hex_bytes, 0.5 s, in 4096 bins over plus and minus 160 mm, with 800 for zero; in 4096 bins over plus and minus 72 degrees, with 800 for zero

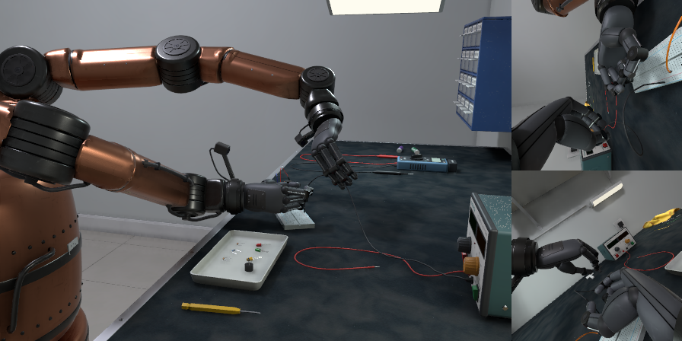R 90 241 849, 84 2 54, 54 -1 -84, 9, tips 15 25 90, 14 55 92, 5 37 62, -8 34 55. L 153 216 799, 50 78 -37, 51 8 85, 4, tips 13 -31 104, 18 -48 105, 3 -48 105, -11 -48 102. Camera 301, 0 24 97, 100 1 0

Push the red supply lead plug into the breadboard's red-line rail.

87180C64D80467A804E68800800800800800800800800800800800800800800800800800800EFE800800800800800800800800800800800800
